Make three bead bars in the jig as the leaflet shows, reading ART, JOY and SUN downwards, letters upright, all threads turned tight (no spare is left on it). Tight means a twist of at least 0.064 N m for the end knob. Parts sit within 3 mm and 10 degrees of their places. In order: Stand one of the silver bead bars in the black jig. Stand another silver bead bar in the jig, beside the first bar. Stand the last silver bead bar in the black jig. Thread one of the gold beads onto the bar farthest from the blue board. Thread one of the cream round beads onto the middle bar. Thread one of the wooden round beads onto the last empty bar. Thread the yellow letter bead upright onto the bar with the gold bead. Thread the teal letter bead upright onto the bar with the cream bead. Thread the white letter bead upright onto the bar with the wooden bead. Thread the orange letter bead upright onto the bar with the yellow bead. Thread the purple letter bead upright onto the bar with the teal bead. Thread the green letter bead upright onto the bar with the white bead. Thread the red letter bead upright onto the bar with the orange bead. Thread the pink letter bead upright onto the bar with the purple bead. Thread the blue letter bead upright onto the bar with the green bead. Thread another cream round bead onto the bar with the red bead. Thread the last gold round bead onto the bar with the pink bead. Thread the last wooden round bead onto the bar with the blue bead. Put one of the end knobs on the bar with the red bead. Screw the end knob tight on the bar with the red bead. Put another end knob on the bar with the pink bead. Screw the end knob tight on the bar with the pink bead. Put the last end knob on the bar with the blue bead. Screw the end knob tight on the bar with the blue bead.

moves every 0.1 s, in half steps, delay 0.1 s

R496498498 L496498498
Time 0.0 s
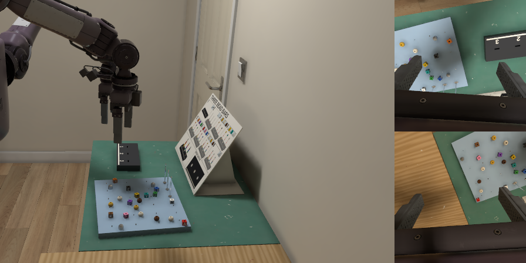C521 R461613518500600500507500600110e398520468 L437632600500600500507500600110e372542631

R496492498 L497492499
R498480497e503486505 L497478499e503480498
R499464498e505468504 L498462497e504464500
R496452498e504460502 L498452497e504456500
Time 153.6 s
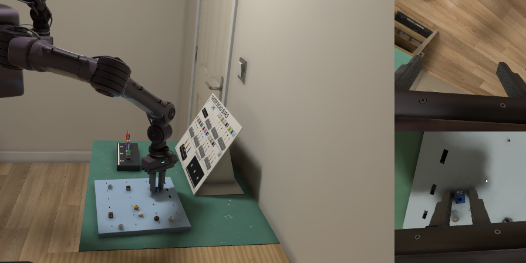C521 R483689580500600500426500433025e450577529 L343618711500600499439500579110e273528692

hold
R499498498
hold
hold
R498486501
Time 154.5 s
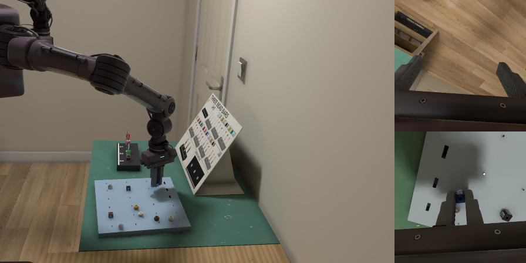C521 R481683582500600500424500435013e450574527 L343618711500600499439500579110e273528692

R445458586500524500500e515492550
R442460593500526500500
R441460591500526500500
R443458590500526500500
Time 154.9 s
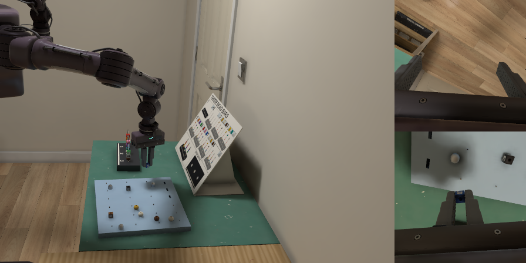C521 R470673600500600500414500449013e452572536 L343618711500600499439500579110e273528692

R443456590500526500500
R446456583501526502500e505480577
R450458576501522502500e501458577 Le507498503
R459468563500518500500e497456570
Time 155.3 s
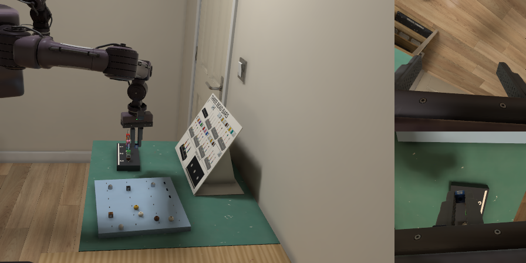C521 R458664620500600500405500468013e453570551 L343618711500600499439500579110e273528692

R467486549500514500500e493468561
R480502532501510502500e492488545
R491514512e496504524
R498516501
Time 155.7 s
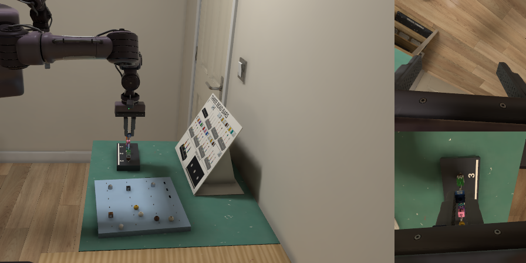C521 R450660632500600500402500478013e452563563 L343618711500600499439501579110e273528692

hold
hold
hold
hold
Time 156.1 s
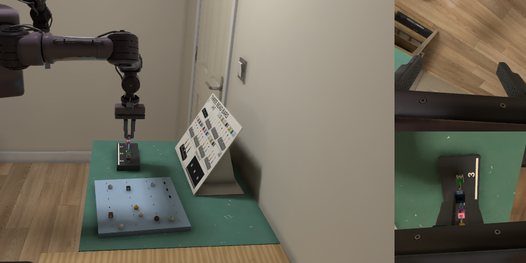C521 R450663632500600500402500479013e452564564 L343618711500600499439500579110e273528692

hold
R500498496
hold
R500500496
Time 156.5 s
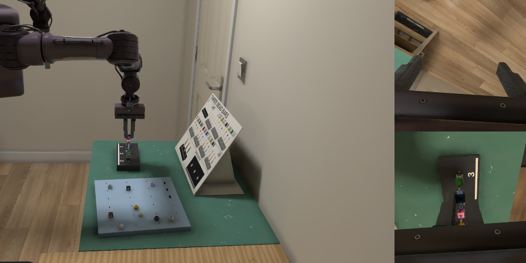C521 R450662632500600500402500479013e452564564 L343618711500600499439501579110e273528692

hold
hold
hold
R501512497
R501524497
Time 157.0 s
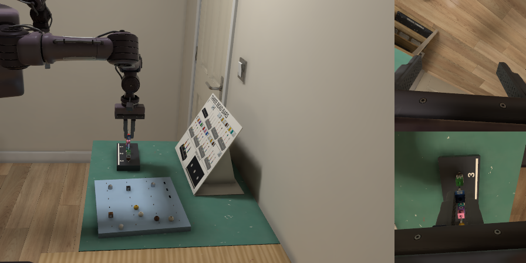C521 R450663632500600500402500479013e452564564 L343618711500600499439500579110e273528692

R499524498
R499520498
R501526497
R501534497
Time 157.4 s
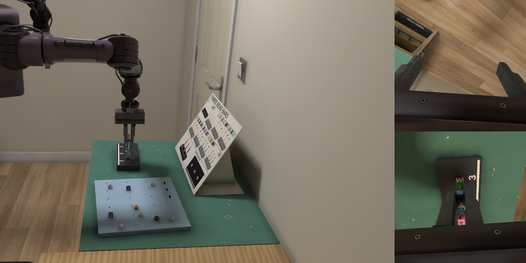C521 R450668632500600500402500479013e452567565 L343618711500600499439500579110e273528692

R498534497
R498526497
R501514497
hold
